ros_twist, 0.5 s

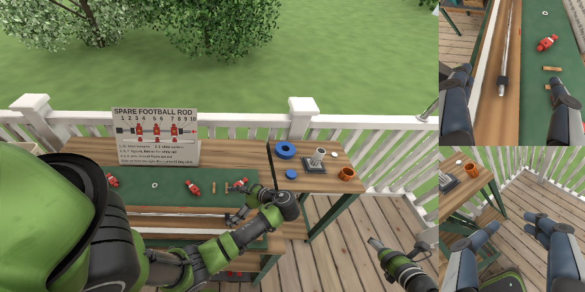R 499 -331 184, 67 -22 -71, -30 -95 0, 39, tips 0 -29 146, 12 28 147, -12 28 147. L 439 171 107, -34 66 -67, 89 46 0, 126, tips 0 74 146, 12 -74 147, -12 -73 147. Base. Head 29 47. Camera 101 38 837, 60 33 -73, 48 -88 0

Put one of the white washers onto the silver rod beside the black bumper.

right_twist: {linear: {x: 0.000, y: 0.000, z: 0.000}, angular: {x: 0.00, y: 0.00, z: 0.00}}
right_gripper: {position: 0.040}
right_thumb: {thumb_x: 0.000, thumb_y: 0.000, thumb_z: 0.000}
right_index: {index_x: 0.000, index_y: 0.000, index_z: 0.000}
right_middle: {middle_x: 0.000, middle_y: 0.000, middle_z: 0.000}
left_twist: {linear: {x: -0.012, y: 0.115, z: -0.001}, angular: {x: -0.21, y: -0.05, z: 0.18}}
left_gripper: {position: 0.101}
left_thumb: {thumb_x: 0.000, thumb_y: -0.034, thumb_z: -0.001}
left_index: {index_x: 0.000, index_y: 0.036, index_z: -0.001}
left_middle: {middle_x: 0.000, middle_y: 0.034, middle_z: -0.001}
cmd_vel: {linear: {x: 0.000, y: 0.000}, angular: {z: 0.000}}
head: {pan: 0.00, tilt: 0.00}
